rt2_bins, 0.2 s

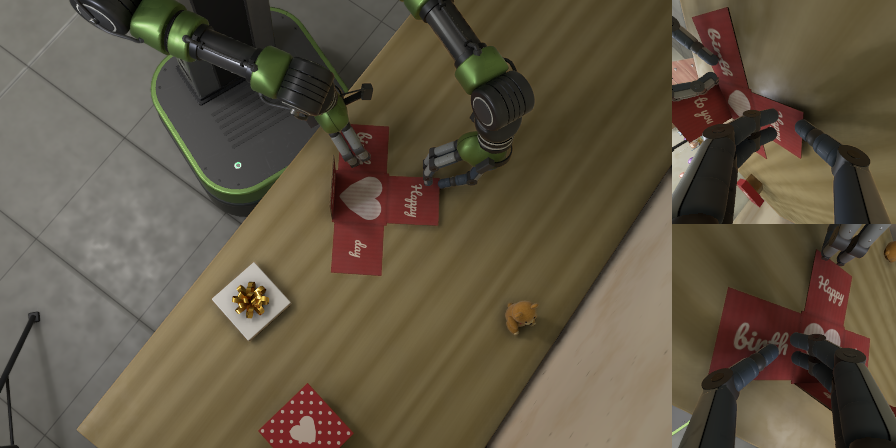R 456 24 25, 58 17 -80, 80 -30 52, 13, tips 0 -15 145, 12 15 146, -12 15 146. L 580 116 36, -16 -58 -79, 61 57 -55, 18, tips 0 21 147, 12 -15 146, -12 -15 146. Base. Camera 820 -271 1281, -21 14 -97, 54 84 1

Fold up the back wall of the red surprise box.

0 128 128 128 128 128 128 197 128 127 128 128 128 128 128 128 128 124 123 143 128 128 128 247 128 127 128 128 128 128 128 128 128 128 128 128
